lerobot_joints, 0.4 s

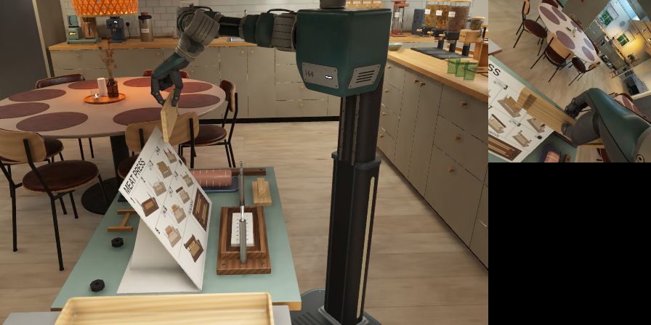R joints 99 61 -93 132 61 -103 99, 455 -216 338, -4 -6 -100, 84 -55 0, 8, tips 15 33 124, 24 56 125, 6 56 125, -10 43 56, -22 42 51. Torso joints 809. Base. Camera 913 835 622, -52 -77 -38, -82 57 -2
{"j1.pos": 98.8, "j2.pos": 60.6, "j3.pos": -92.8, "j4.pos": 131.8, "j5.pos": 60.6, "j6.pos": -102.6, "j7.pos": 98.7, "grip.pos": 8, "thumb_x.pos": 15.2, "thumb_y.pos": 33.2, "thumb_z.pos": 123.6, "index_x.pos": 23.6, "index_y.pos": 55.7, "index_z.pos": 125.1, "middle_x.pos": 6.2, "middle_y.pos": 55.9, "middle_z.pos": 124.6, "ring_x.pos": -9.9, "ring_y.pos": 42.9, "ring_z.pos": 55.9, "little_x.pos": -21.8, "little_y.pos": 41.7, "little_z.pos": 50.7, "t1.pos": 809.2, "forward.pos": 0.0, "left.pos": 0.0, "turn_left.pos": 0.0}

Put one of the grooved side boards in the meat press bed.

{"j1.pos": 94.2, "j2.pos": 40.7, "j3.pos": -103.1, "j4.pos": 130.6, "j5.pos": 57.1, "j6.pos": -104.6, "j7.pos": 120.1, "grip.pos": 0, "thumb_x.pos": 16.4, "thumb_y.pos": 45.2, "thumb_z.pos": 119.9, "index_x.pos": 22.0, "index_y.pos": 50.2, "index_z.pos": 123.0, "middle_x.pos": 5.4, "middle_y.pos": 50.1, "middle_z.pos": 121.8, "ring_x.pos": -10.0, "ring_y.pos": 43.1, "ring_z.pos": 55.8, "little_x.pos": -21.5, "little_y.pos": 41.7, "little_z.pos": 50.6, "t1.pos": 808.7, "forward.pos": 0.0, "left.pos": -0.1, "turn_left.pos": 0.0}
